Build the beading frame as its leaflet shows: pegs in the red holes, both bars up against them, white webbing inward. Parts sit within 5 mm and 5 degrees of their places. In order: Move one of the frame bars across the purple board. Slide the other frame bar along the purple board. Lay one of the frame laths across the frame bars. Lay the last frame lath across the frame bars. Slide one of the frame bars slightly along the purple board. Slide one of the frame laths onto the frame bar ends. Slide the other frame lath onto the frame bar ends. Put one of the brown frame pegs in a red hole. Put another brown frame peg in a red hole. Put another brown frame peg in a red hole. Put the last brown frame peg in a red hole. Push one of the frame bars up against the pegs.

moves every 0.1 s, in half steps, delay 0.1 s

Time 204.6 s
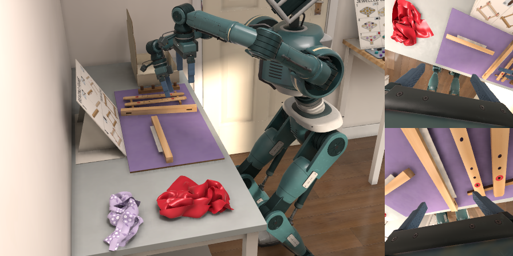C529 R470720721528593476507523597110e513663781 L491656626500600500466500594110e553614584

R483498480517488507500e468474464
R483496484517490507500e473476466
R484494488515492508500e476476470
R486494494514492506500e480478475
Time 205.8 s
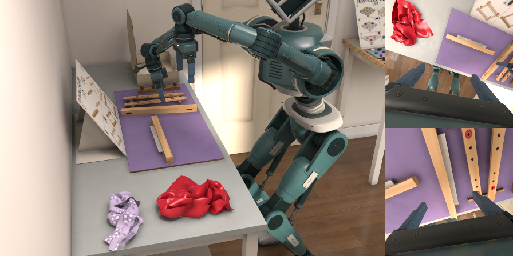C529 R463718715521598503492499600110e502653768 L491657626500600500466500594110e553614584

R493504496500500500474 L550518464500492500500
R490506495 L571524445500490500500
R488508495498500501472 L581528438500488500500
R489508497 L589530434500486500500e581512421
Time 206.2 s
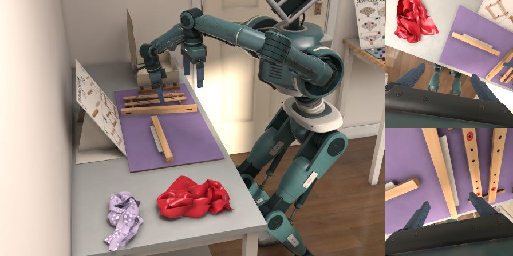C529 R461719714521598503492499600086e501653766 L502661617499600500461500592110e564616570

R489506497500500500478 L590532431499486498500e587516428
R491506497 L590532431501486498500e590524433
R491508497500500500486 L590532433501488498500e593532441
R491506497 L590530433499488498500
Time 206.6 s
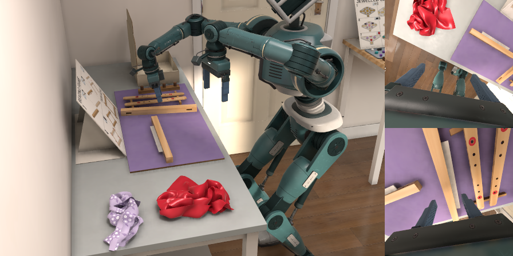C529 R459720713521598502492499600055e500654764 L521667603499600500452499587110e584621555

R493506498500500500496 L590530433499486498500
R494504500 L590532431499486498500
R496502499 L590532431499486498500
L588530432499486498500
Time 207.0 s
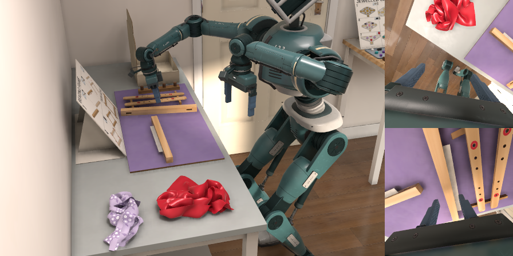C529 R458722713521598502492500600046e499654763 L538673590499600500444499583110e600629548

L587530434499488498500
L572524447499490498500
L551518462499492498500
L527510477
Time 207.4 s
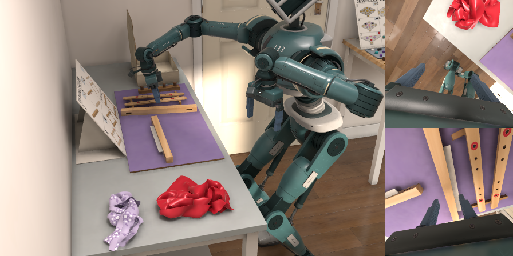C529 R457721713521598502492499600046e499654763 L557680576499600500436499577110e623647545

hold
hold
hold
R500520500
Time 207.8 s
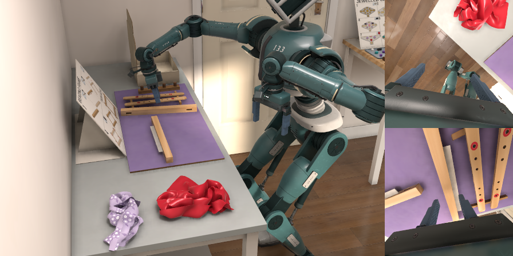C529 R457722713521598502492499600046e499654763 L559681574500600500436500577110e624648545

R500538500
R500544500
R500538500
R502532499
